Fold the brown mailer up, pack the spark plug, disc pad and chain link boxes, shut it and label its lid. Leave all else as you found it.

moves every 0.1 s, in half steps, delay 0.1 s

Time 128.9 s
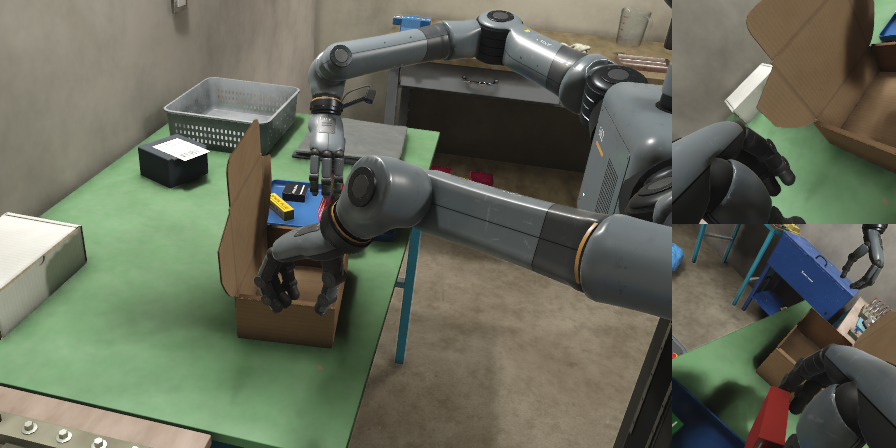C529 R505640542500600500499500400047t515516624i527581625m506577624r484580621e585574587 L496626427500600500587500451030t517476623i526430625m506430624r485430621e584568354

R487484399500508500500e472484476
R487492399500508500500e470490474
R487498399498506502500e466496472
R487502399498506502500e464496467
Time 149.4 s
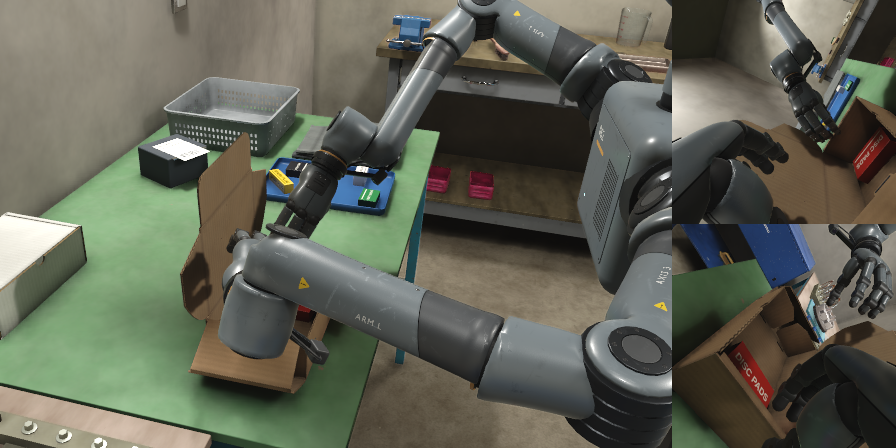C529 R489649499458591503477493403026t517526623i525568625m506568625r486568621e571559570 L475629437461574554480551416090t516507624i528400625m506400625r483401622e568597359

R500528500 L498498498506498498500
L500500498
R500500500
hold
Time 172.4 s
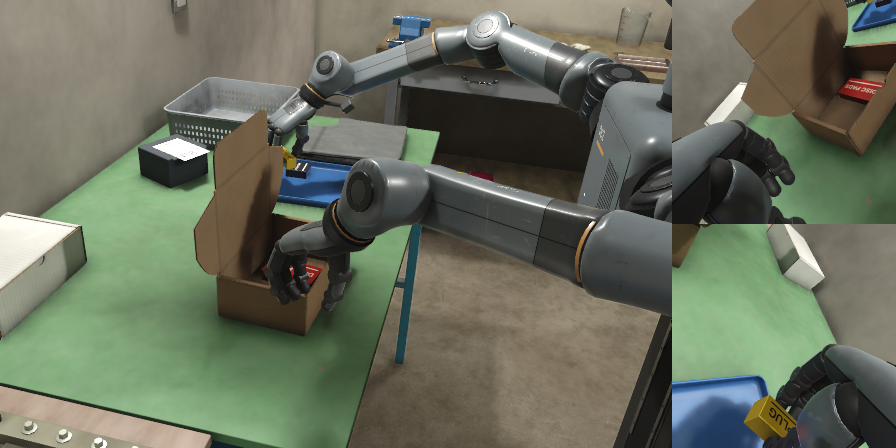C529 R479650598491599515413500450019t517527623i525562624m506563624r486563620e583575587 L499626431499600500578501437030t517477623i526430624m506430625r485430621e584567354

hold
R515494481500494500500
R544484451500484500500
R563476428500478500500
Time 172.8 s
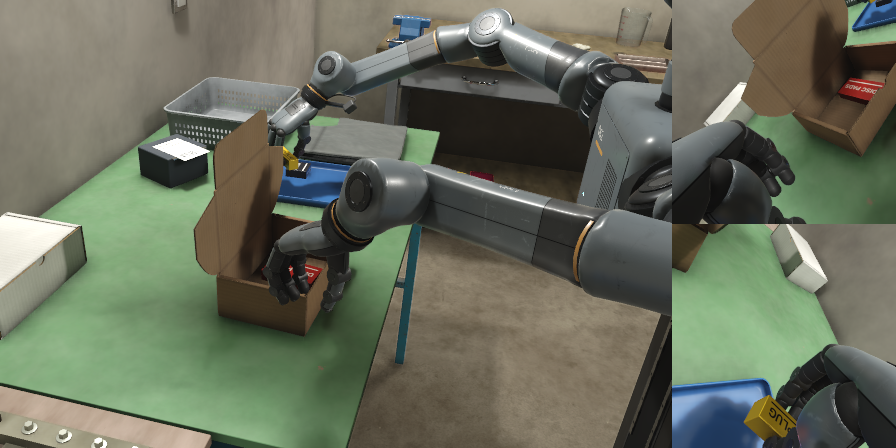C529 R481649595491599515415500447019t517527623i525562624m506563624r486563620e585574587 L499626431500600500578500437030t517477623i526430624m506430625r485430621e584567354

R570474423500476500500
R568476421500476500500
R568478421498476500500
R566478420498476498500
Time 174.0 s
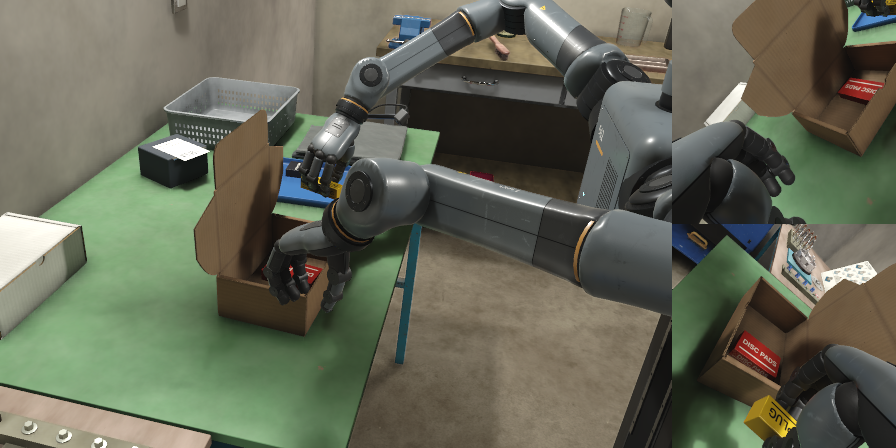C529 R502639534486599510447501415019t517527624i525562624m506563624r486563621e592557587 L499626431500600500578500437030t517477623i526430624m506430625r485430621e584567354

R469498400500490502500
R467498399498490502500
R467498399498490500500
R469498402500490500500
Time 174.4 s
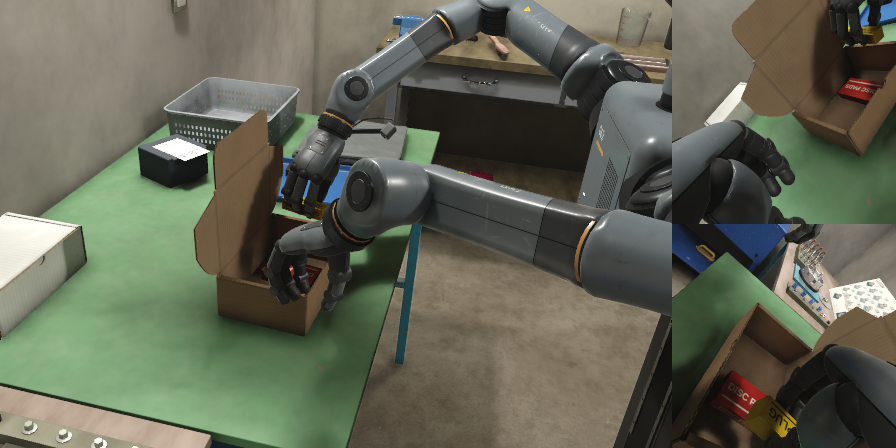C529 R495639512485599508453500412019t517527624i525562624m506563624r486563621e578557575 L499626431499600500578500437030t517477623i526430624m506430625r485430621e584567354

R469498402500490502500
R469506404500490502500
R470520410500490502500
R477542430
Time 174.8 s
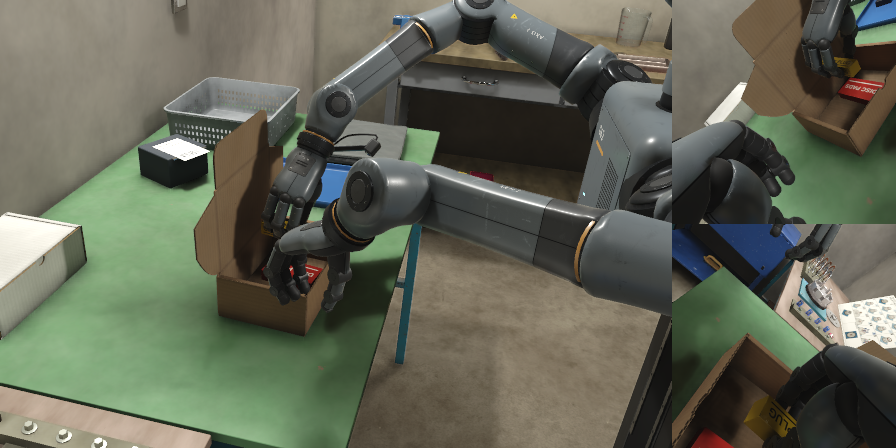C529 R489640493485599507459501409019t517527624i525562624m506563624r486563621e568558565 L499626431499600500578500437030t517477623i526430624m506430625r485430621e584567354

R489568461500496502500
R497586486
R500590500
R502576502
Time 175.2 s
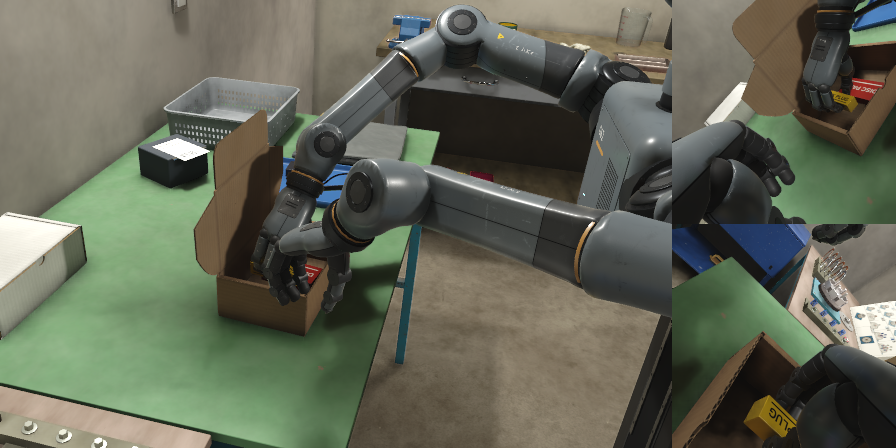C529 R486655485484598507462500407019t517527624i525562624m506563624r486563621e561568557 L499626431499600500578500437030t517477623i526430624m506430625r485430621e584567354

R500552502
R500528500500500500500
hold
hold
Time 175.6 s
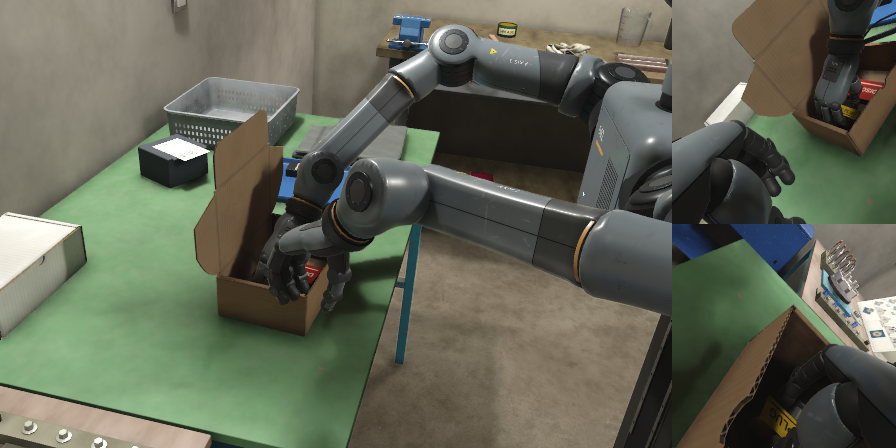C529 R486665485484598507462500408019t517527624i525562624m506563624r486563621e559576556 L499626431499600500578501437030t517477623i526430624m506430625r485430621e584567354

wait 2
R500502500t501507499i500495499m500499500
Rt499500500i500499500m500499500r500499500
Rt500499500i500501500m500501500r500501500
R500498500t500499500i500502500m500502500r500502500
R500488502t500498500i500503500m500503500r500503500
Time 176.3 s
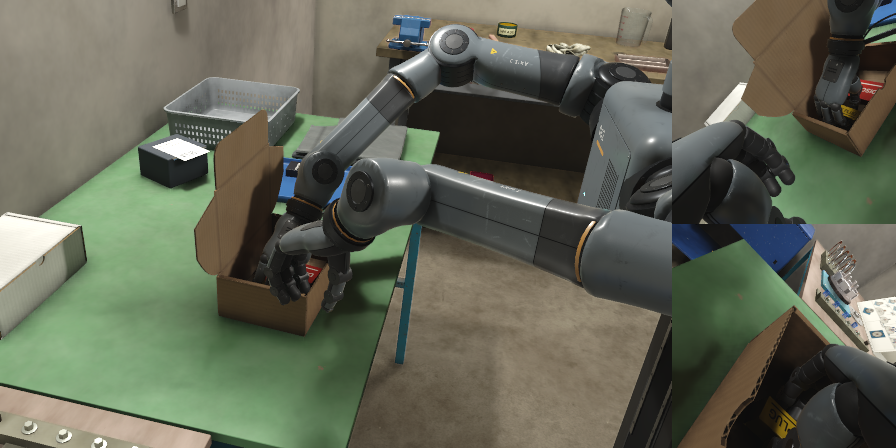C529 R486665485484598507462500408022t516525624i525563625m506564624r486563621e559576556 L499626431499600500578501437030t517477623i526430624m506430625r485430621e584567354

R500472500t500498500i500503500m500503500r500504500
R502440500t500493500i501509500m500509500r499510500
R502412504t500488499i501514500m500514500r499510500
R505404516498500498500t500484499i502518500m500518500r499516500
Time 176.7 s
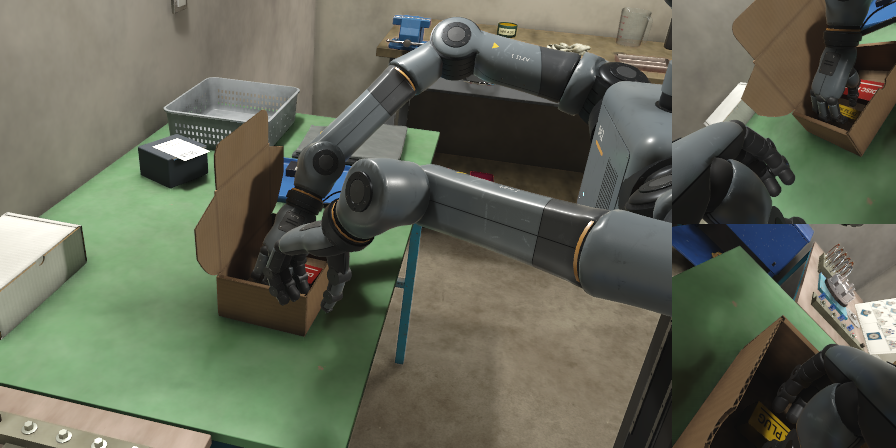C529 R486659485484598507462500407029t517522624i525568625m506568624r486568621e560571557 L499626431500600500578500437030t517477623i526430624m506430625r485430621e584567354

R512416535498498496500t500486500i501516500m500515500r499513501
R520444564498496494500r499512500
R526474588497496492500
R529490600497494492500
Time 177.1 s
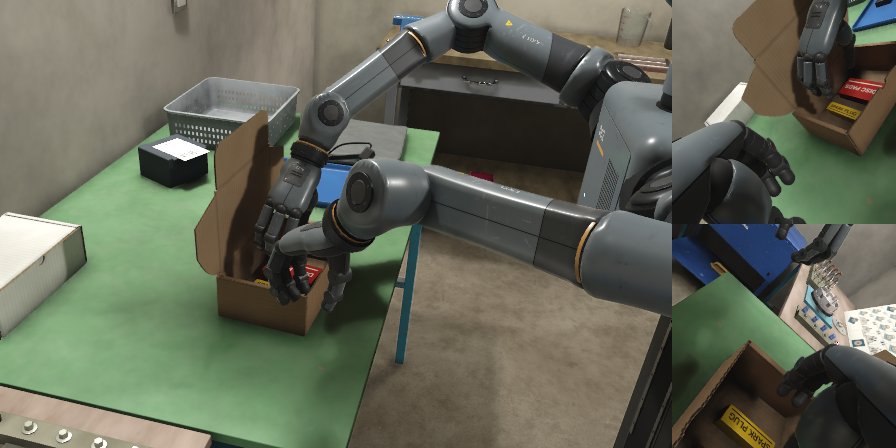C529 R489641493486599506463500407065t516506624i527587625m506587624r484585622e566561564 L499626430500600500578501437030t517477623i526430624m506430625r485430621e584567354

R531494600497494492500
R531496598497494490500
R531496598497494490500
R531496598499494490500
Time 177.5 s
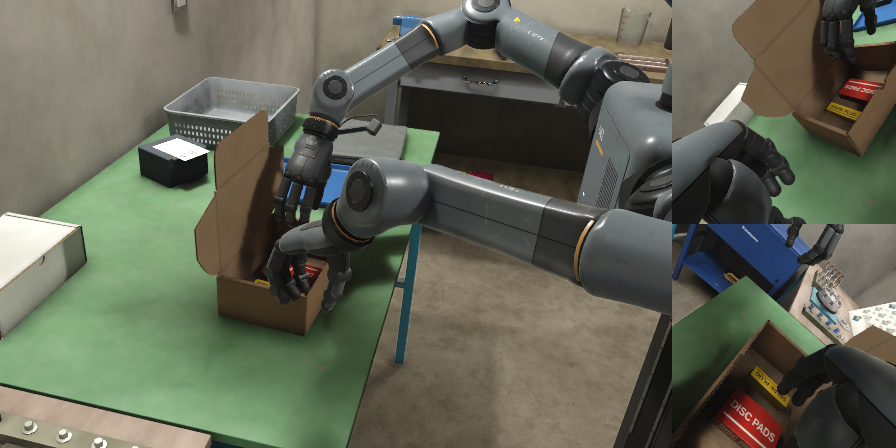C529 R496639517493600502468500405067t516504624i527588625m506588624r484588621e579564580 L499626431500600500578501437030t517477623i526430624m506430625r485430621e584567354

R531498598499496490500
R531500598499496492500e538502529
R533504599498496494500e540502527
R537508597498496496500
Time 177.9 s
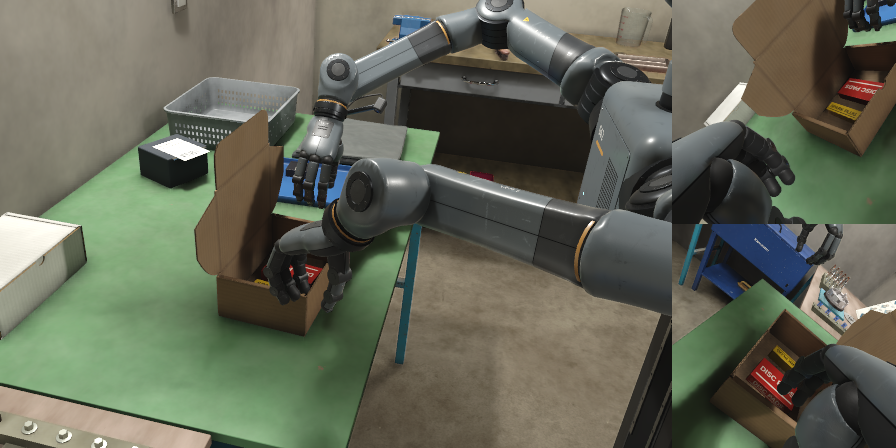C529 R503638539498600500472500404067t516504624i527588625m506588624r484588621e589565587 L499626431499600500578501437030t517477623i526430624m506430625r485430621e584567354

R539514595
R539516593
R539518593502498498500
R539518593
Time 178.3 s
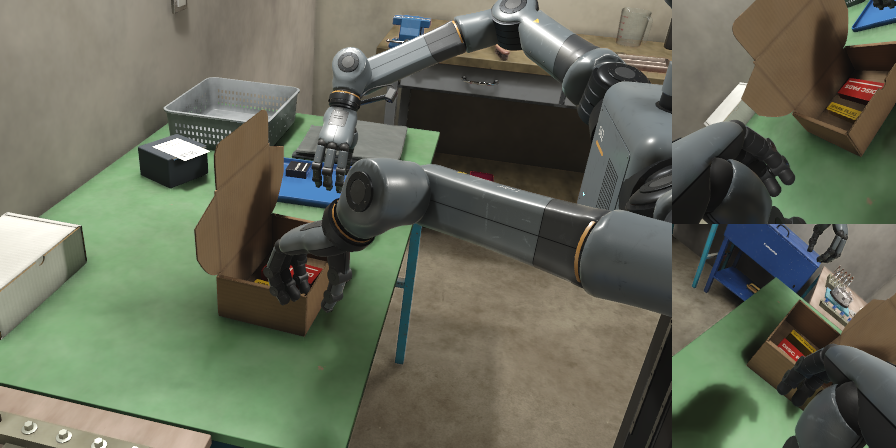C529 R511641558499600499473499404067t516504624i527588625m506588624r484588621e596567592 L499626431500600500578501437030t517477623i526430624m506430625r485430621e584567354

R539518593500498500500
R539518593500498500500
R539518593e519508509
R539518593502498498500e516508507
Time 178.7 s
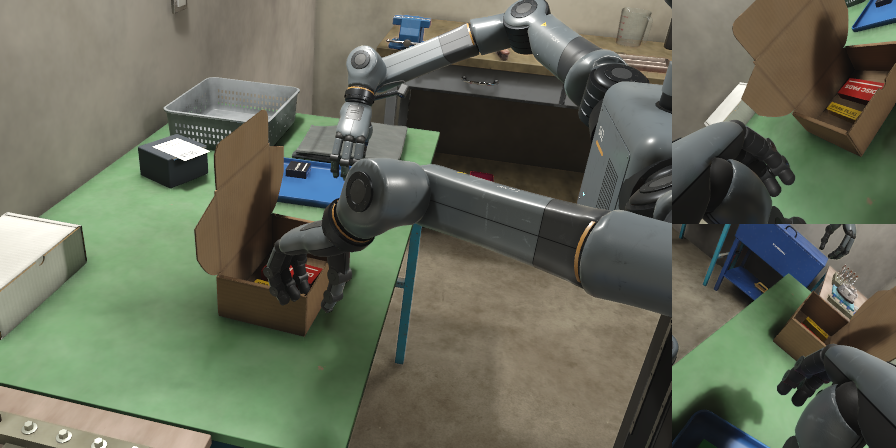C529 R519645578499600499475499403067t516504624i527588625m506588624r484588621e604569596 L499626431499600500578501437030t517477623i526430624m506430625r485430621e584567354

R536516587e510508505
R522510554
R507502517500500500500
hold
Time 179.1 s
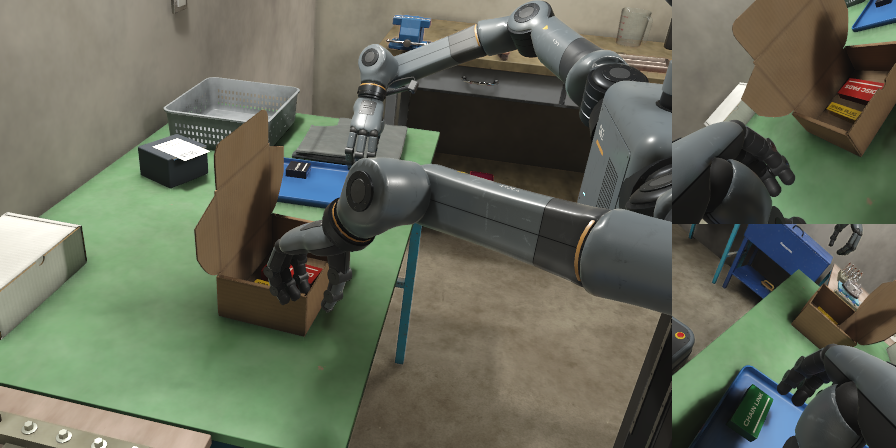C529 R526648596500600500475500403067t516504624i527588625m506588624r484588621e606571597 L499626431499600500578500437030t517477623i526430624m506430625r485430621e584567354

hold
hold
hold
R502524476500498500500
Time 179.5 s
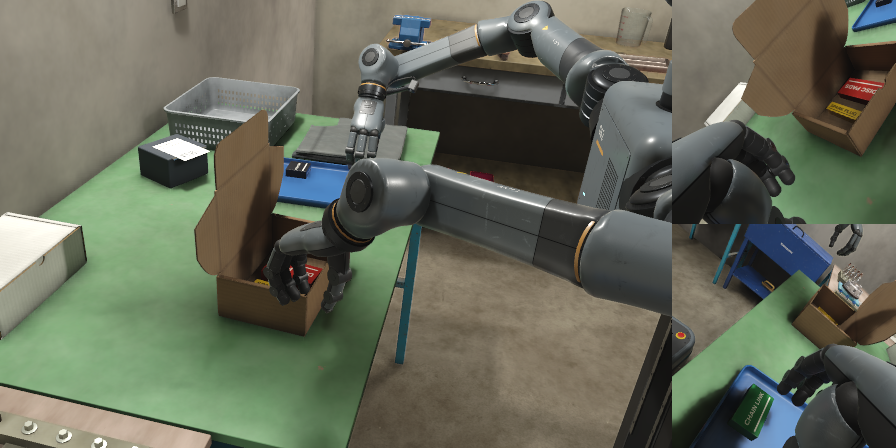C529 R526648596500600500476500403067t516504624i527588625m506588624r484588621e606571597 L499626431500600500578500437030t517477623i526430624m506430625r485430621e584567354

R503548454
R505550458500498500500
R504540474500498500500
R503534488
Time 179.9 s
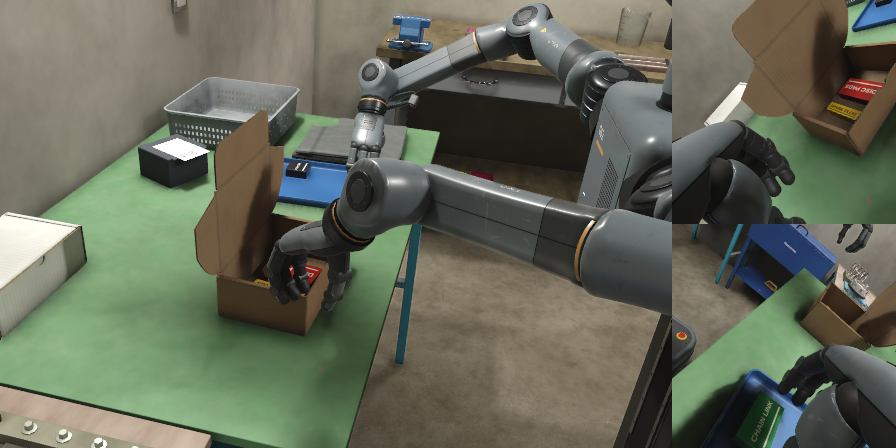C529 R527657588500600500477500403067t516504624i527588625m506588624r484588621e606573597 L499626431500600500578500437030t517477623i526430624m506430625r485430621e584567354

R500530498
R500526500
R500524500
R500516500
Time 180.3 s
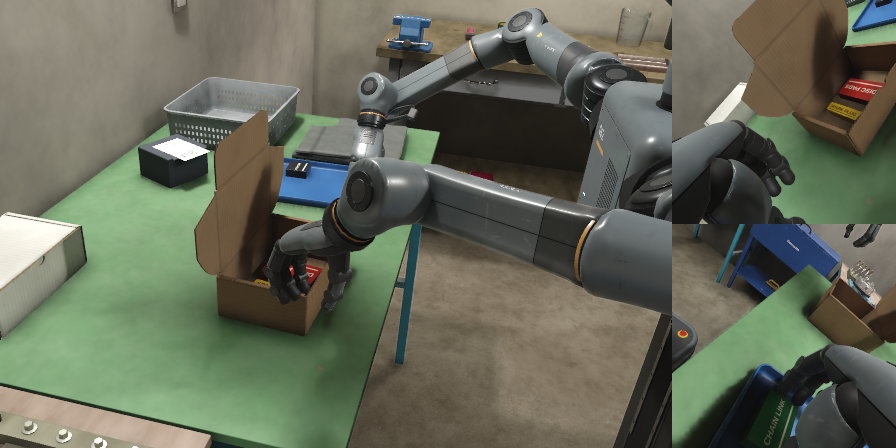C529 R527663587500600500477500403067t516504624i527589625m506588624r484588621e604575597 L499626431499600500578501437030t517477623i526430624m506430625r485430621e584567354

hold
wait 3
Rt500502500i500497500m500497501r500497500
Rt500504500i500495500m500495501r500495500
Ri500495500m500495500
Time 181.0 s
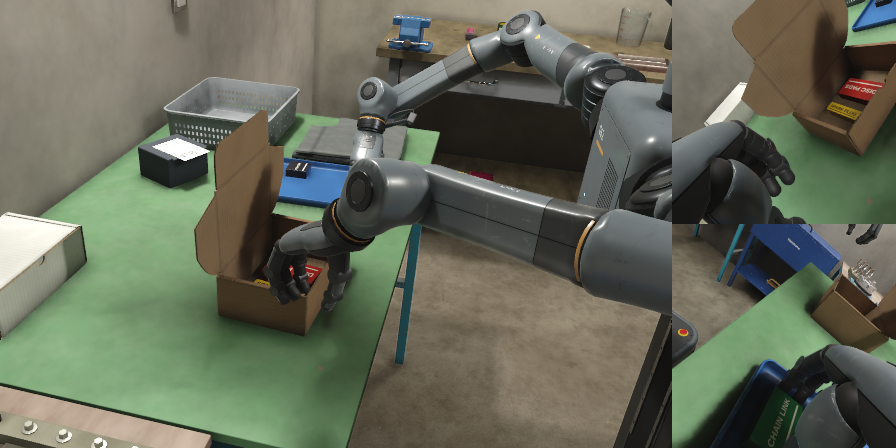C529 R527665587500600500477500403065t516505624i527587625m506587625r484587621e604576597 L499626431499600500578500437030t517477623i526430624m506430625r485430621e584567354

Rt500504500i500495500m500495500r500495500
Rt500504500i500495500m500495500r500495500
Rt500499500i500495500m500495500r500495500
Rt500503500i500499500m500500499r500495500
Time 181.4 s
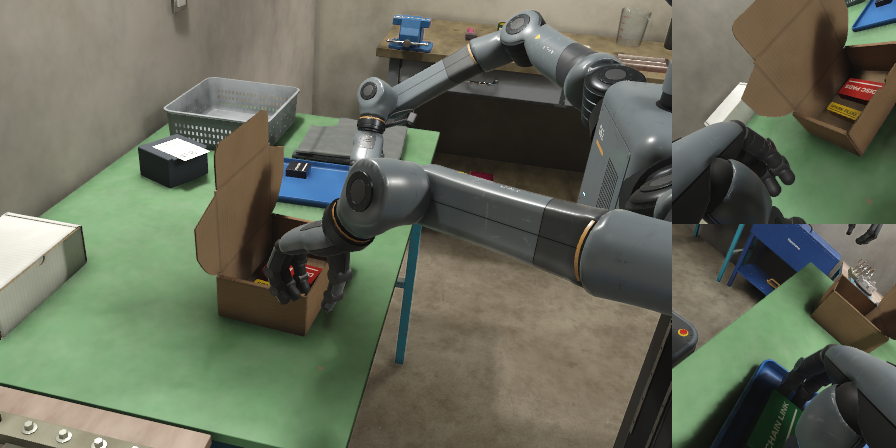C529 R527665587500600500477500403058t516508624i527583625m506582625r484582621e604576597 L499626431499600500578500437030t517477623i526430624m506430625r485430621e584567354

Rt501509500i500497500m500500499
Rt501515499i500496499m500499499
Rt501514499i500494499m500497499
Rt501513499i499491500m500494500r500498500
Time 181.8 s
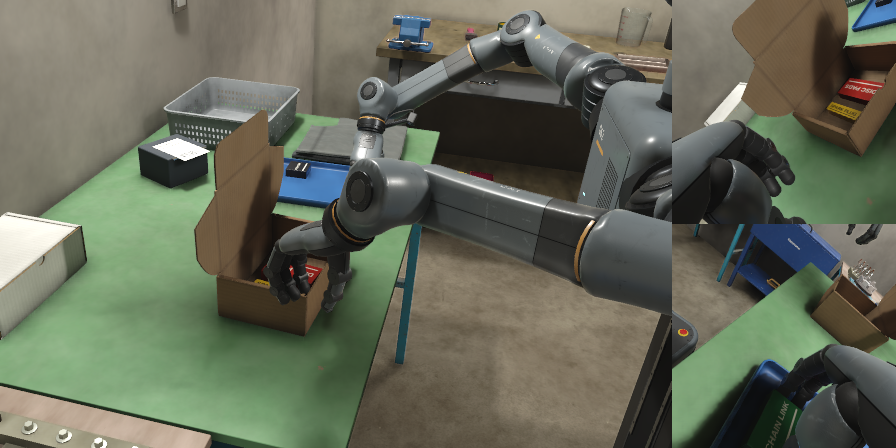C529 R527665587500600500477500403055t516510624i527582624m506582624r485577621e604576597 L499626431499600500578500437030t517477623i526430624m506430625r485430621e584567354

Ri499490500m500493500
hold
Rt501513499m500494499
hold
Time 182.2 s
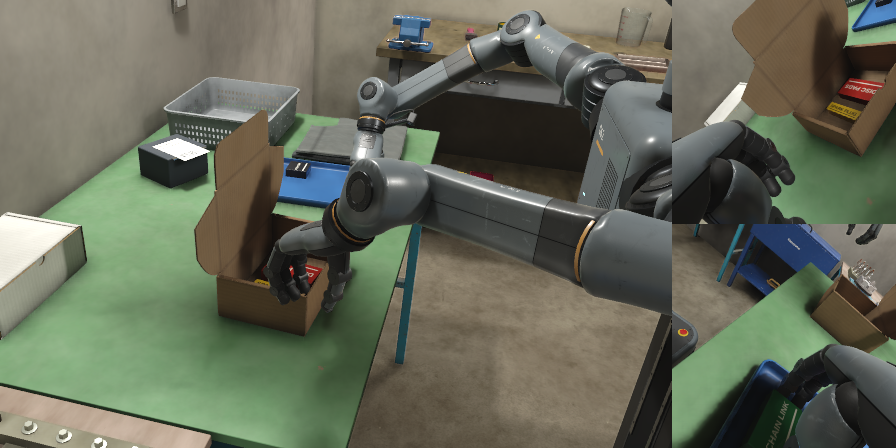C529 R527665587500600500477500403054t516510624i527581625m506581625r485575621e604576597 L499626431499600500578500437030t517477623i526430624m506430625r485430621e584567354

R502494500
R500484500
R500468500
R500452500
R500438500
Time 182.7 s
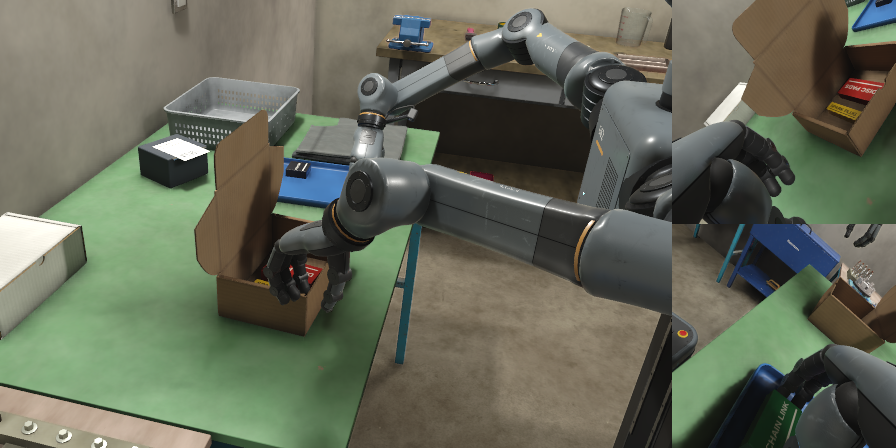C529 R527661587500600500477500403054t516510624i527581625m506581625r485575621e605575597 L499626431500600500578500437030t517477623i526430624m506430625r485430621e584567354

R500436500
R500458500
R500486500
hold
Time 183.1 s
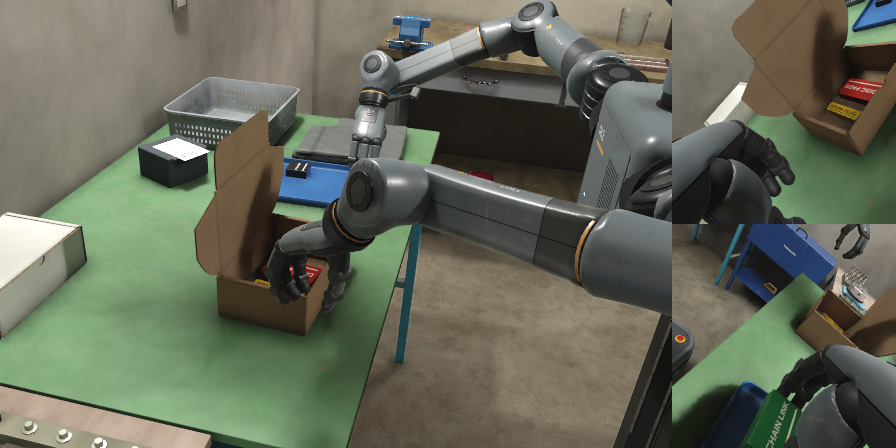C529 R527649587500600500477500403054t516510624i527581625m506581625r485575621e608570597 L499626431499600500578501437030t517477623i526430624m506430625r485430621e584567354

hold
R481492459500502500500e488492495
R460482417500504500500e477486490
R451476402500504500500e469486488
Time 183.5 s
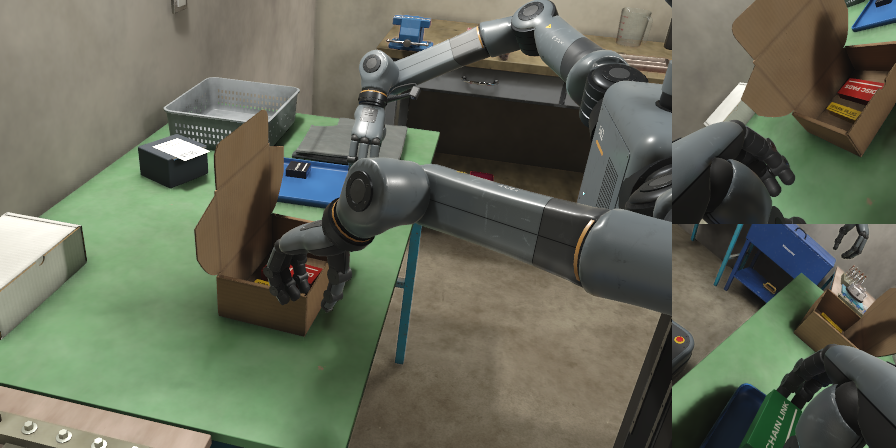C529 R524648581500600500476500403054t516510624i527581625m506581625r485575621e606569596 L499626431499600500578500437030t517477623i526430624m506430625r485430621e584567354

R453478402500504500500e467486486
R455478405500504500500
R455478407500506502500
R453476404
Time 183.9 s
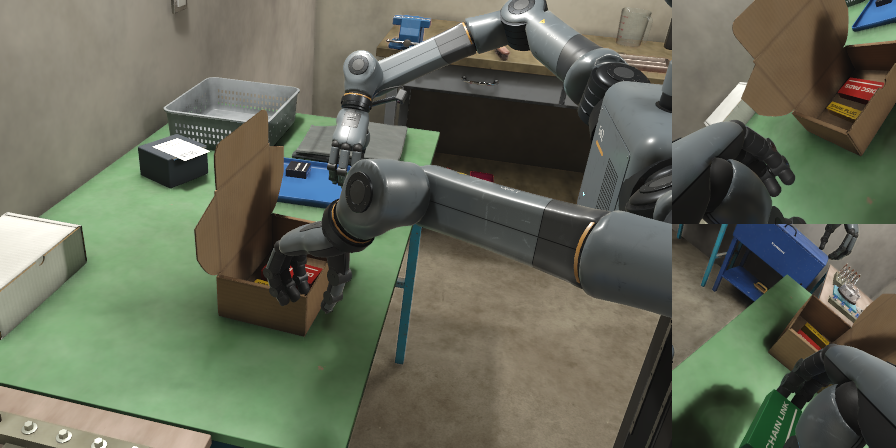C529 R515644562501600500474501404054t516510624i527581625m506581625r485575621e600567594 L499626431500600500578500437030t517477623i526430624m506430625r485430621e584567354

R455478403498504500500
R453480402498506500500
R453486404
R453490404500504502500
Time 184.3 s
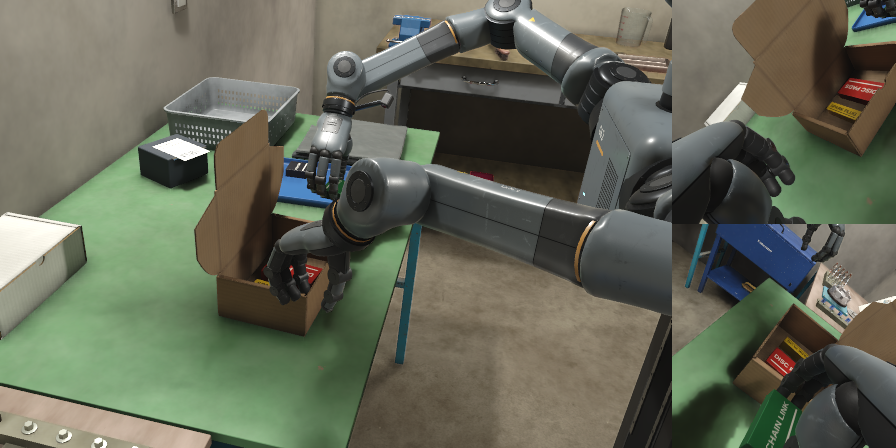C529 R504639538501600500469500405054t516510624i527581625m506581625r485575621e586565586 L499626431499600500578500437030t517477623i526430624m506430625r485430621e584567354

R453496404500506502500e441492452
R455500403500506500500
R455506405500506502500
R462530419500504502500
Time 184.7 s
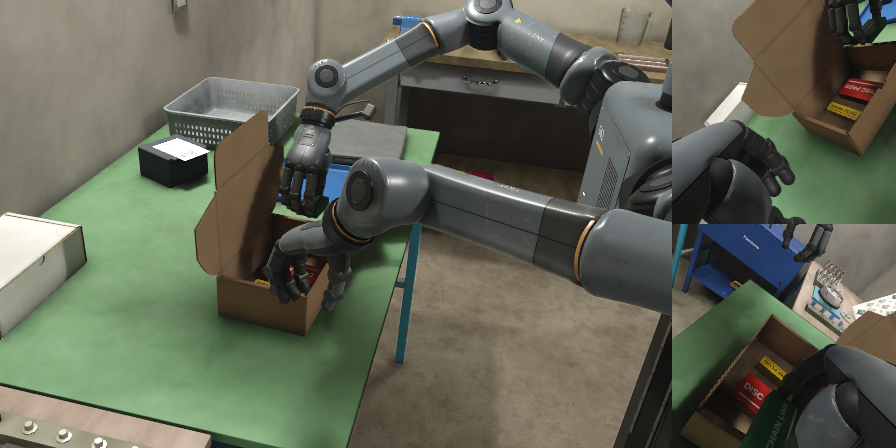C529 R494638517501600500466500406054t516510624i527581625m506581625r485575621e573565574 L499626431499600500578500437030t517477623i526430624m506430625r485430621e584567354

R470554440500504502500
R484576469
R495586492
R500570502
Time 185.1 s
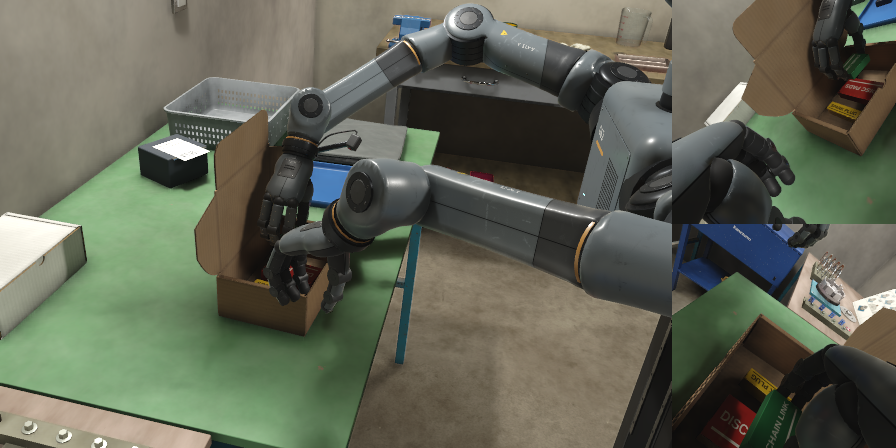C529 R488651505500600500463500407054t516510624i527581625m506581625r485575621e566574568 L499626431499600500578500437030t517477623i526430624m506430625r485430621e584567354

R502540504
R502518500
hold
hold
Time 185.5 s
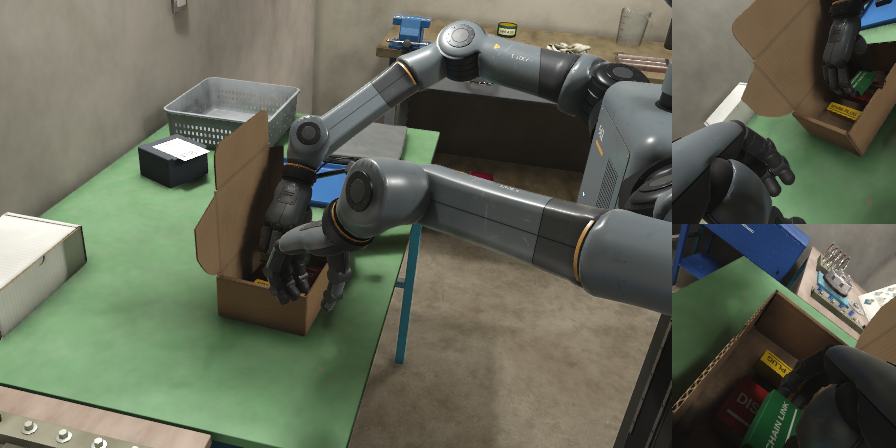C529 R488660506500600500463500407054t516510624i527581625m506581625r485575621e565577568 L499626431499600500578500437030t517477623i526430624m506430625r485430621e584567354

hold
R500502502t501510499i500494499m500496499 L493490514500498500500i500499500m500499500r500499500
Rt500504500i500498500m500499500 L488482527502496502500
R500500502t500499500i500501500m500501500r500501500 L486480533502494504500
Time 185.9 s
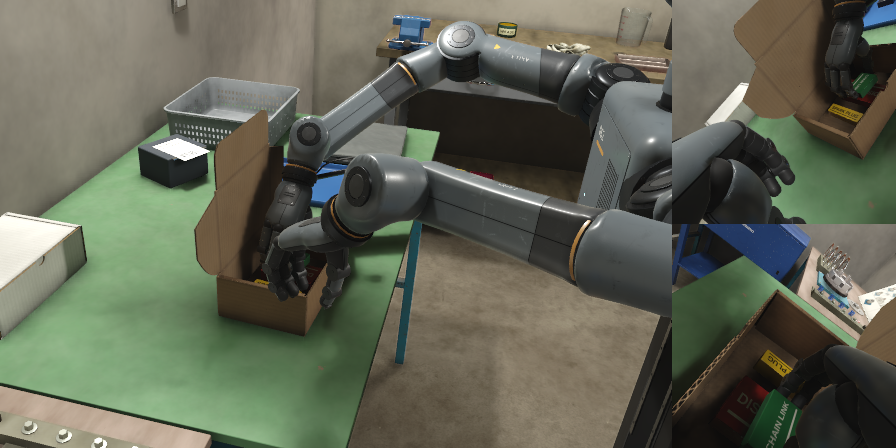C529 R488660506500600500463500407055t516510623i527581625m506581625r485575621e565577568 L498625433499600500578501438031t517477623i526429624m506430625r485429621e583567354

R500496502t500499500i500501500m500501500r500502500 L486480533502494504500
R500486500t500498500i500502500m500502500r500503500 L486478533502494504500
R502472500t500498500i500502500m500502500r500503500 L486480533502494502500
R512440505t500495500i501505500m500506500r499507500 L486480533502496502500
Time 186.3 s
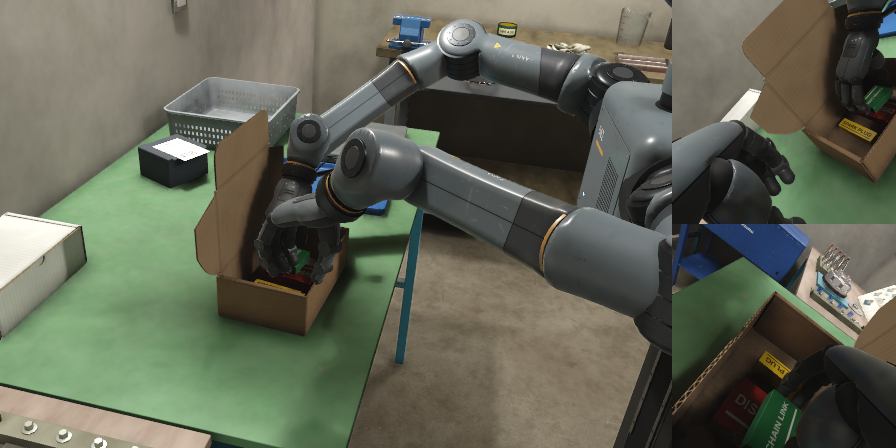C529 R488657506500600500463500407059t516507623i527583625m506583625r485577621e565576568 L495620440497600501581504442031t517477623i526429624m506429625r485429621e577570356

R521410510t501497500r499511500 L488480533502496504500
R523400512496502500500t501499500 L488478533504494504500e473504514
R523406512492504499500 L488478533504494504500
R517430509484510503500 L488480531502494504500
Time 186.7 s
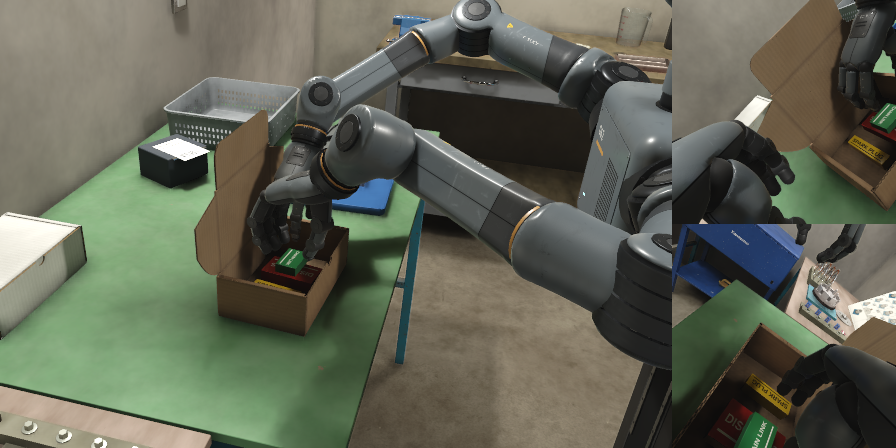C529 R493636508499600497462497408067t517504624i527588625m506588625r484588621e573563574 L491615448494600503583507445031t517477623i526429624m506429625r485429621e568573360

R514456507474518504500 L486482531502494504500
R511468511470522504500 L484480533502494504500
R511468515470524504500 L485480535502496504500
R513468517470524502500 L488480533502496504500
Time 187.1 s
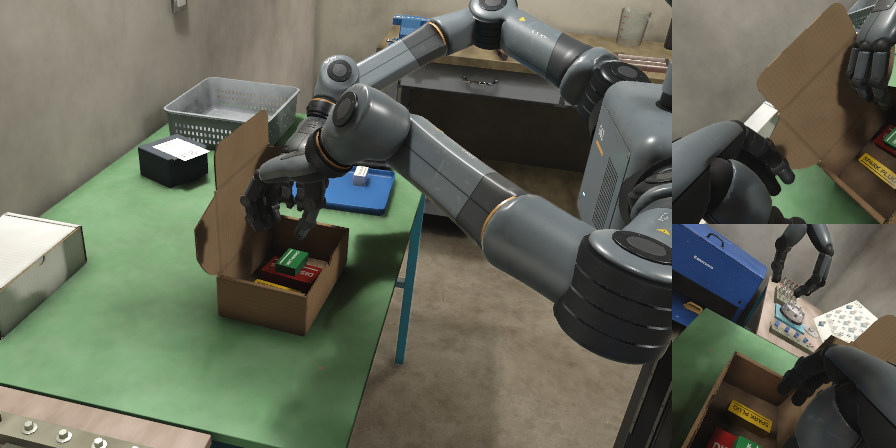C529 R495627510494597477448477417067t517505623i527588625m506589625r484589621e583565584 L488611456491599504585510449031t517477623i526429624m506429625r485429621e562575364

R513468517472526502500 L488480531502494504500
R513470519474528502500 L488480531502494504500
R514472523476528500500 L486480533502494502500
R514472527476528498500 L486480533502494502500
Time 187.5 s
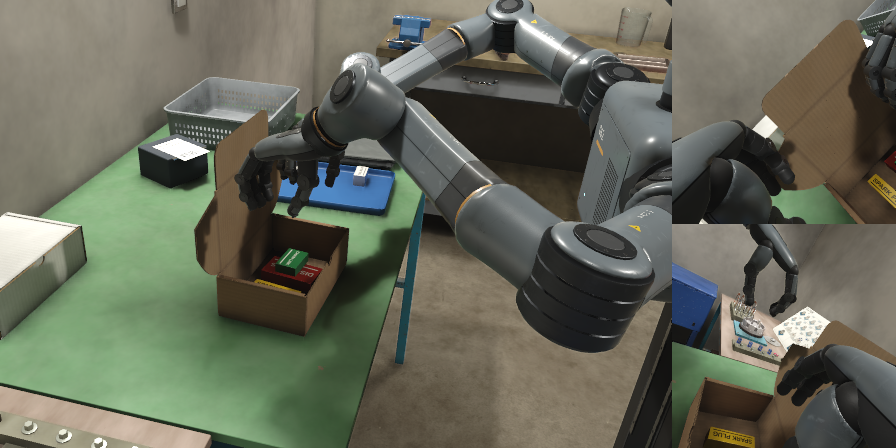C529 R498621513487591462435463434067t517505623i527588625m506589625r484589621e591568590 L485607462488599505587512452031t517477623i526429624m506429625r485429621e557576368

R512472531478530498500 L486480533502494504500
R514472533480532499500 L486482531502496504500
R514474533480532497500 L488480531504496504500
R512476535482532495500 L488480531504494504500
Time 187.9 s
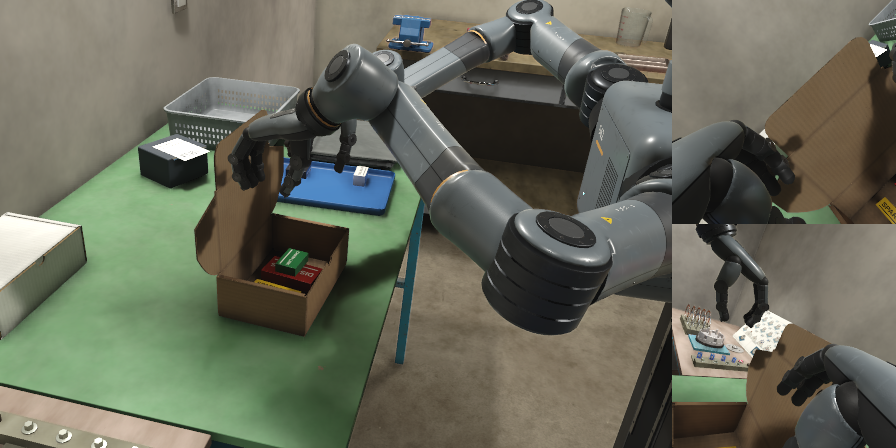C529 R501614520477584450420455461067t517505623i527588625m506589625r484589621e606570597 L481602470486599506589516456031t517477623i526429624m506429625r485429621e549577376

R509476539484532495500 L486480533502494504500
R507476543484534495500 L486480533502494504500
R505476546486534493500 L488480533502494504500
R503478548489534491500 L486480531502496504500e482490533
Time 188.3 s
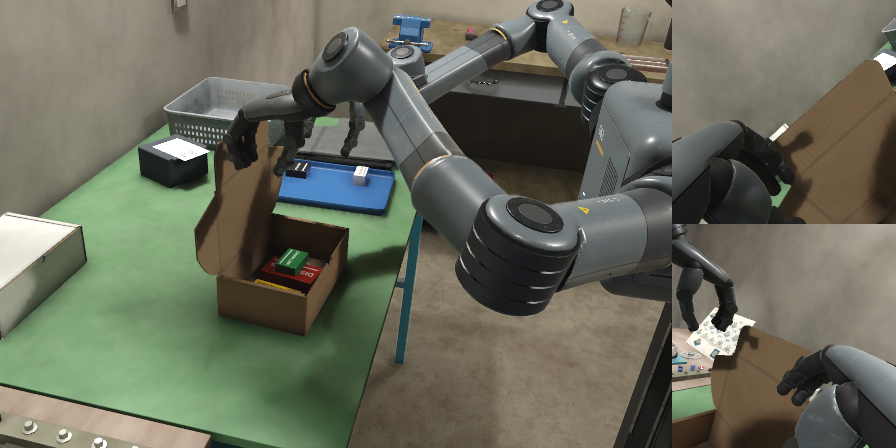C529 R502608530468579448411456488067t517505623i527588625m506588625r484589621e617567598 L478598477483598506590519461031t517477623i526429624m506429625r485429621e544577383

R499478548491534489500 L486480531502496504500e484486533
R492482550491534487500 L486480531502494504500
R486486551491534485500e513472491 L486480531502494502500
R478492551491532481500e502480494 L486480533504494502500
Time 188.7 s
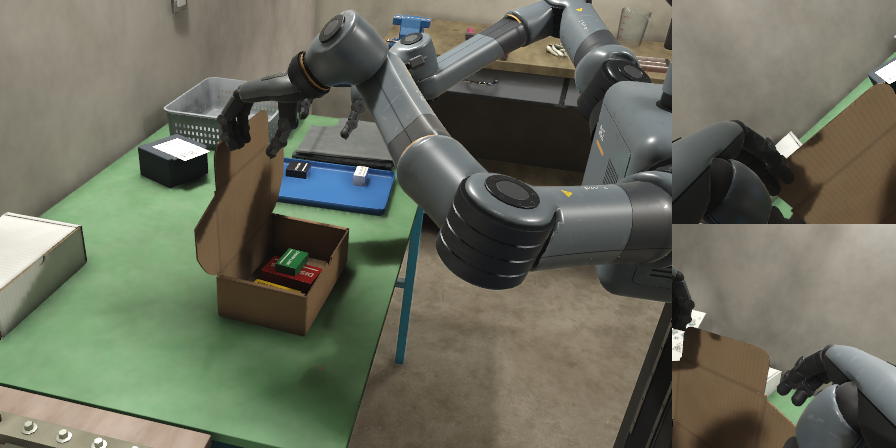C529 R500604541462578451408465516067t517505623i527588625m506589625r484589621e622560596 L475593484480598507591521465031t517477623i526429624m506429625r485429621e541574390

R473498546492528477500e486480493 L488482533504494504500
R465500540492524473500e471480490 L486480533502496504500
R460504533490522471500 L486480531502496504500
R454510525486520471500 L486482531502494504500
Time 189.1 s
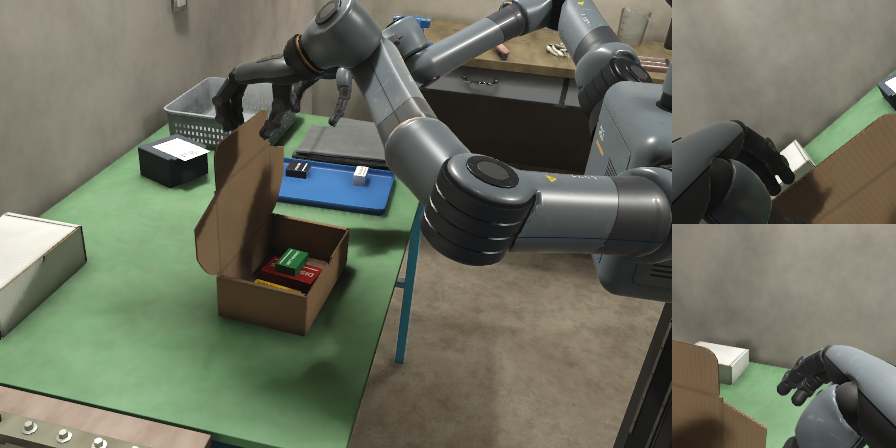C529 R494604549467581452407482533067t517505623i527588625m506589625r484589621e618556595 L472589491478597508592524468031t517477623i526429624m506429625r485429621e538573396

R452510521486516473500 L486484531502494504500
R471506510491510483500 L493488520
R492500501496504494500
hold
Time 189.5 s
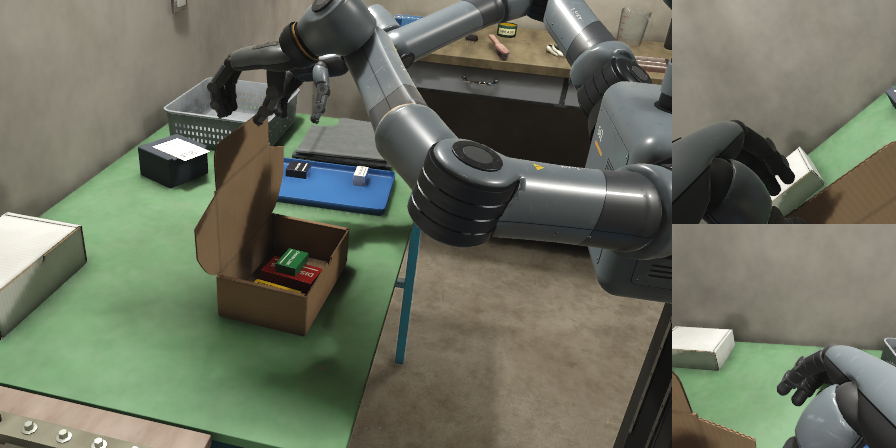C529 R486606553476582448410501543067t517505623i527588625m506589625r484589621e608551590 L469587496475597508592526471031t517477623i526429624m506429625r485429621e536572403

hold
hold
hold
R498506498t500507500i500495500m500494500r501494500 L490528503t500496500i500503500m500505500r501506500
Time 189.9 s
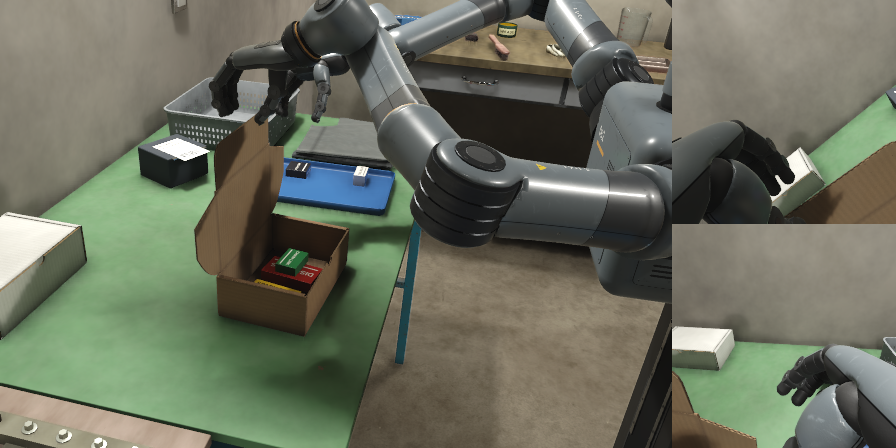C529 R487606553476582448410500543067t517505623i527588625m506589625r484589621e608551590 L470586496475597508592526471031t517477623i526429624m506429625r485429621e536572403

R498508496t500512500i499489500m500489500r501489500 L484554505
R496510494t500513500i499489500m500488500r501488500 L484556503t500496500i500503500m500505500r501506500
R496510494t500511500i499488500m500488500r501488500 L488544503t500496500i500503500m500505500r501506500
R496508494t500509500i500495500m500494500r500495500 L494530504i500503500m500505500r501506500
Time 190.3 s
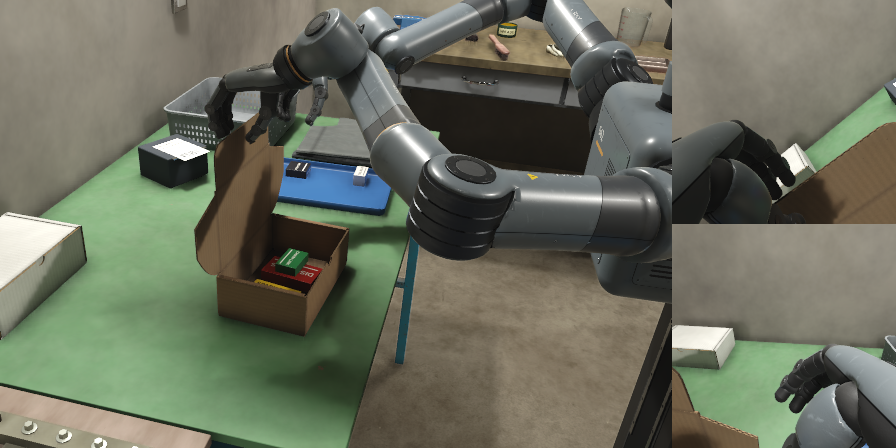C529 R486608552476582448410500543042t517518624i526576625m506576625r485576621e606551590 L466597497475597508592526471022t517472623i525432624m506435625r486436621e535578403

R498508494t500502500i499494500m500494500r500495500 L498518502t500497500i500503500m500505500r501506500
R498508494t500502500r500497500 L498510500t500497500i500503500m500505500r501506499
R498508494i500498500m500499500 L498506500t500496500i500503500m500505500r501506499
R496508494t500507499i500496499m500498499 Lt500496500i500503500m500505500r501506500
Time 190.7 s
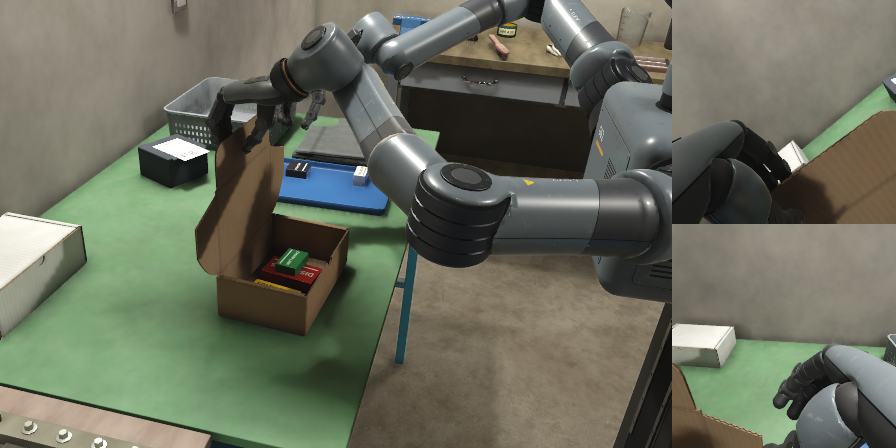C529 R486609550476582448410500543033t517521624i526571625m506570625r485571621e605552590 L466600497475597508592526471015t517469623i525435624m506441625r486442621e535579403

R496510494t500501500i500499500m500499500 L500502500t500496500i500504500m500505500r500505500
R498508494t500501500 Lt500496500m500505500
R498508496 L502500500500500502500t500496500i500504500m500504499
R498504496i500501500 L510502497505500514500t500501500i500504500m500503500r500501500
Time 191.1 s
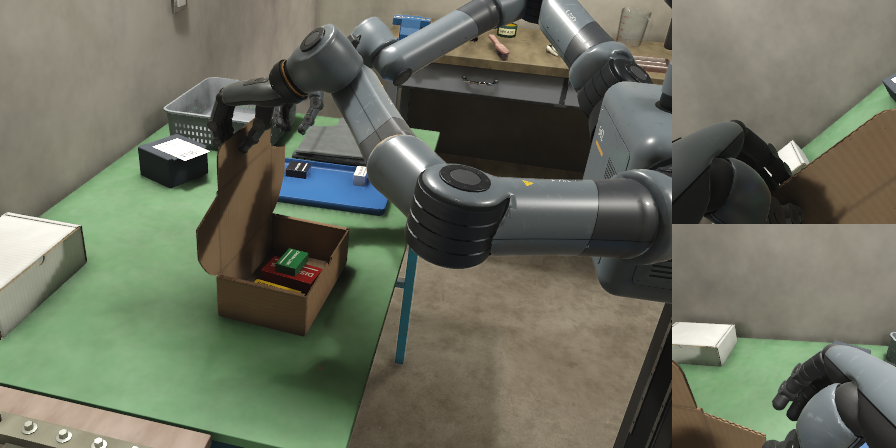C529 R485612549476582448410500543029t517524623i526569625m506570625r485570621e604552590 L466600497475596508592527471005t517465624i525440624m506447625r487447621e535579403

Rm500501500 L519506493510500529500i500504500m500501500e511516459
L523510490512500535500i500504500
L525512490512500535500i500504500
L525514492512500535500i500504500
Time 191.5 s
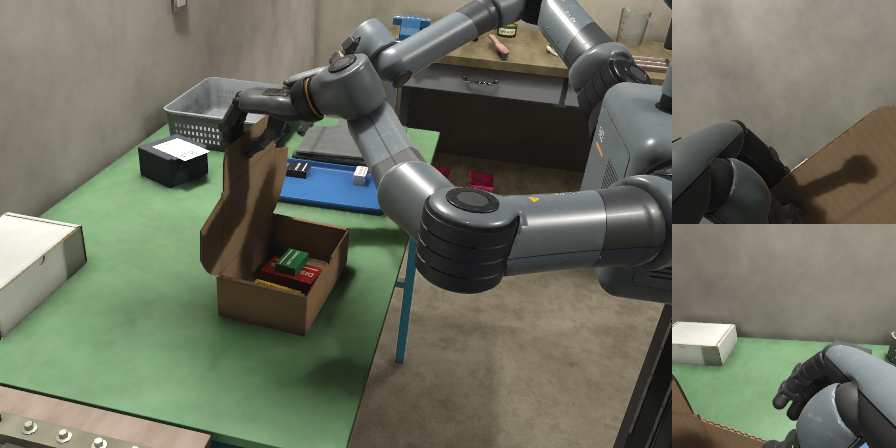C529 R485612549476582448410500543030t517524623i526570625m506570625r485570621e604553590 L469601496455588514584547473005t517467624i524444624m506448625r487447622e537583397

L523516494512500535500t500498500i500502500m500501499r500502499
L523518494512498535500t501488497i500504498m500504498r500503499
L521520493512498535500t502478493i499509496m500506497r500504498
L519526493510500535500t503472489i499513494m500508496r500505498e513540483
